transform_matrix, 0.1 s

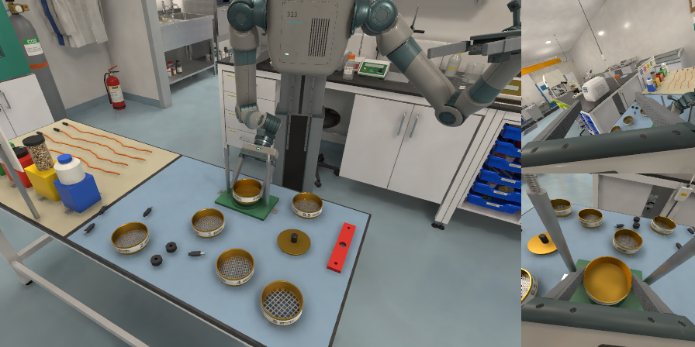R 475 -149 58, 72 -19 -67, -25 -97 0, 104. L 494 361 557, 51 -86 -8, -84 -48 -27, 128. Base. Camera 1293 21 712, -81 -12 -57, -16 99 2
right matrix: 0.648 -0.253 0.718 0.475 -0.169 -0.967 -0.188 -0.149 0.743 0.000 -0.670 0.058; gripper: 0.104
left matrix: -0.194 -0.837 0.512 0.494 -0.200 -0.477 -0.856 0.361 0.960 -0.268 -0.075 0.557; gripper: 0.128
base: 0.000 0.000 0.000

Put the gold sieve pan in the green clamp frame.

right matrix: 0.647 -0.253 0.719 0.474 -0.169 -0.967 -0.188 -0.150 0.743 0.000 -0.669 0.048; gripper: 0.094
left matrix: -0.194 -0.837 0.512 0.494 -0.202 -0.476 -0.856 0.361 0.960 -0.269 -0.077 0.557
base: 0.000 0.000 0.001
